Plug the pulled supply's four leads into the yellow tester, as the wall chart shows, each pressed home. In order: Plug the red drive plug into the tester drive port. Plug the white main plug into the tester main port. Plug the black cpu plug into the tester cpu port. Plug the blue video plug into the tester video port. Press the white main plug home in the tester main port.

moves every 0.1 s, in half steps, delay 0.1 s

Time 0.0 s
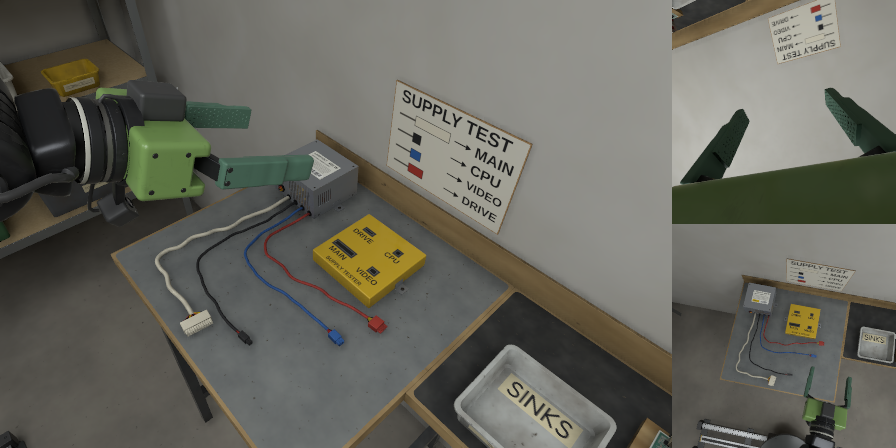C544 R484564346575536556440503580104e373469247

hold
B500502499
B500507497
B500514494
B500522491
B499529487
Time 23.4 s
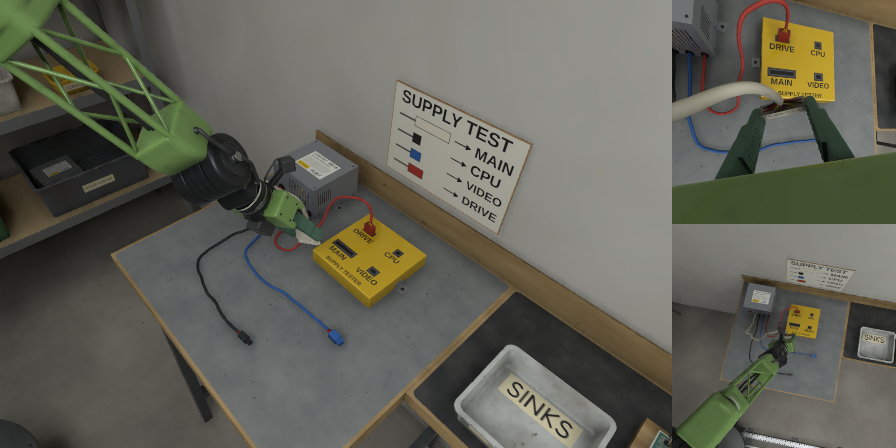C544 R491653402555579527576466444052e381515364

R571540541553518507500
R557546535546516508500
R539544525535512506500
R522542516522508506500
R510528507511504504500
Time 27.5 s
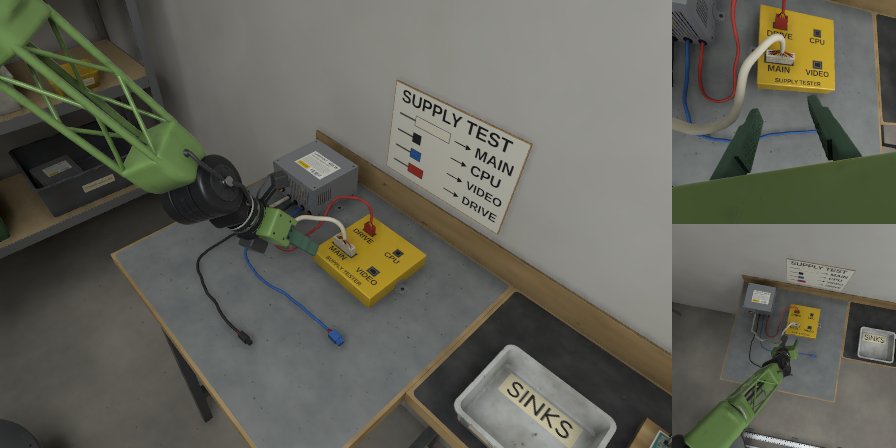C544 R484654393553580526579464451054e380513359

R444506449443468501500
R445514454444466502500
R447518457442466503500
R453520458444466505500
R459524459445466507500
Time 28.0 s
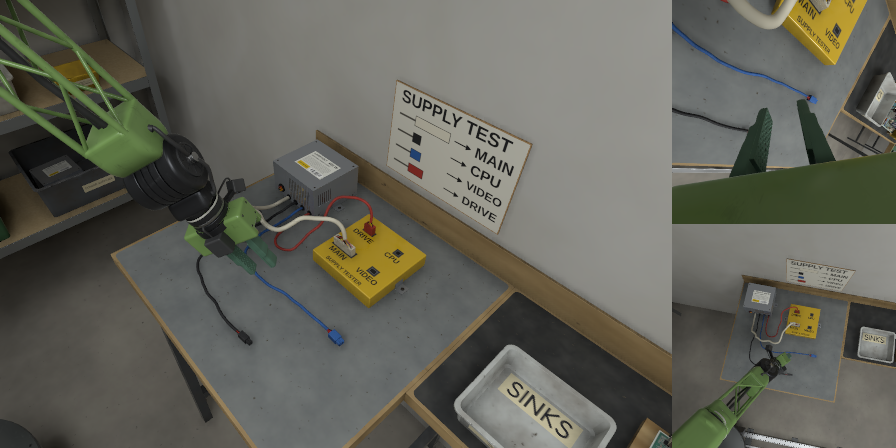C544 R469655380550587498587450501033e372507362

R463528461444466509500
R466530465444466509500
R472532466444464509500
R476538468446466511500
R485538474451470512500
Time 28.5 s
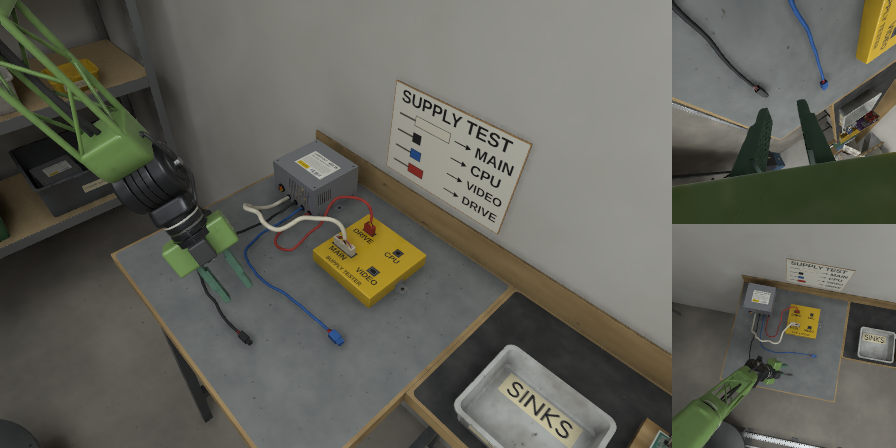C544 R460662369549582471581470551033e374510369

R492534476458474511500
R498528484467480510500
R501522492476486505500
R501516494487492502500
R502510496
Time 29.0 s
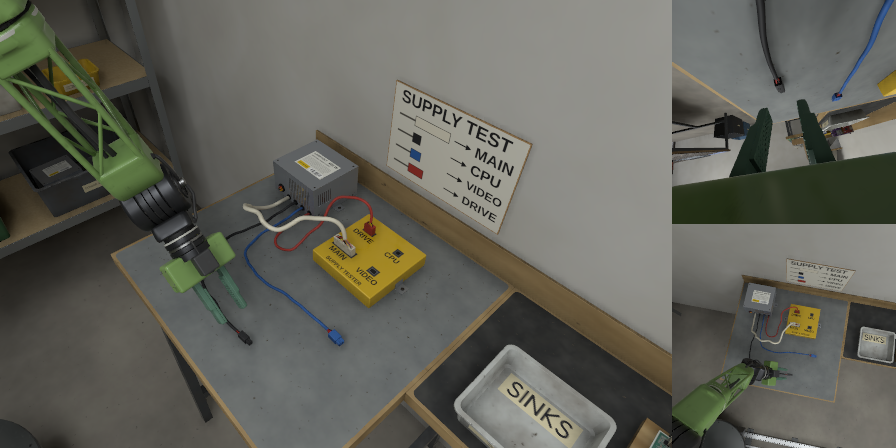C544 R457671364550574455568498573033e381518376

hold
hold
hold
R507518492500500500486
R513534488
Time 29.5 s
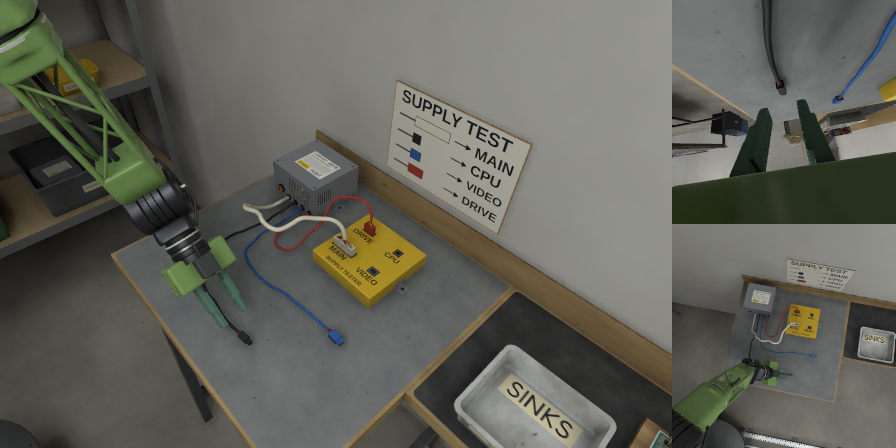C544 R458672364551573454567500574033e382520376

R515542486
R511534492
R510526493
R506520495
R502510496
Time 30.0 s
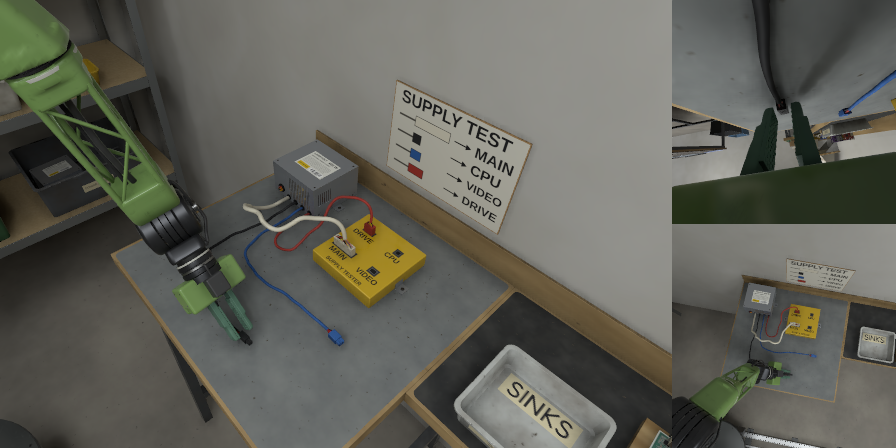C544 R461681361550573454567500574019e389527376

R500506497
hold
hold
R500500500500500500481
hold
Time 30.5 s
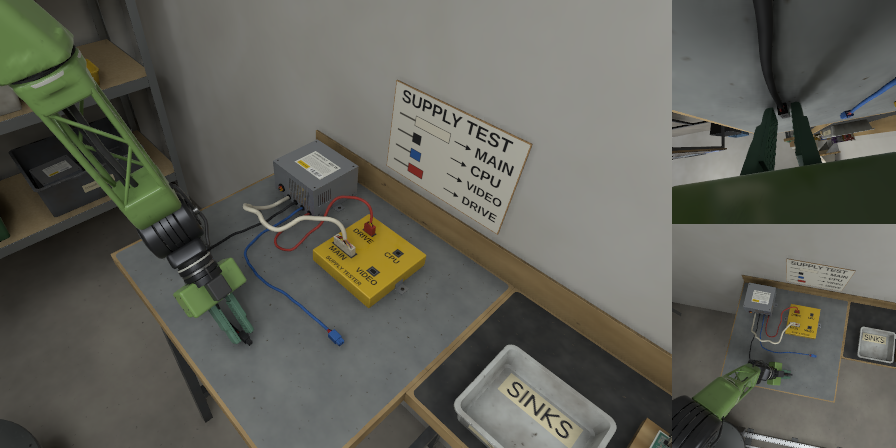C544 R461682360550573454567500574019e390528376

hold
hold
hold
hold
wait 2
R505470504506502495500
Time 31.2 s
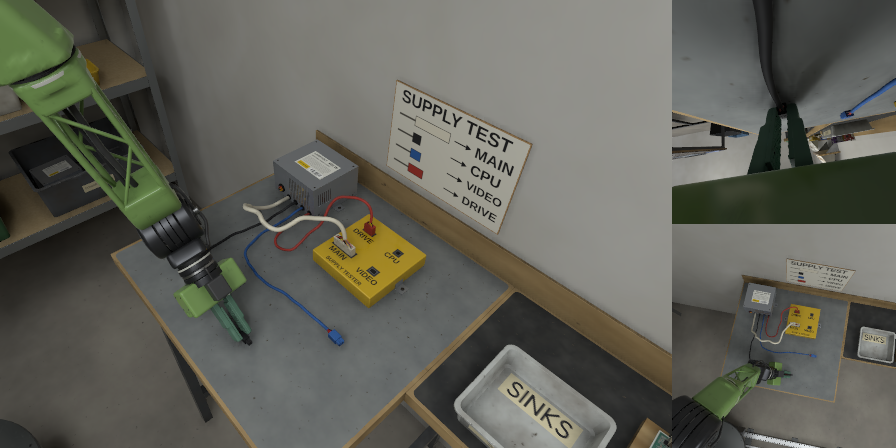C544 R461682360550573454567500574010e390528376

R513438508514506489500
R525420516530516483500
R540426527544526479500
R553432533552530479500
R560440540554530479500
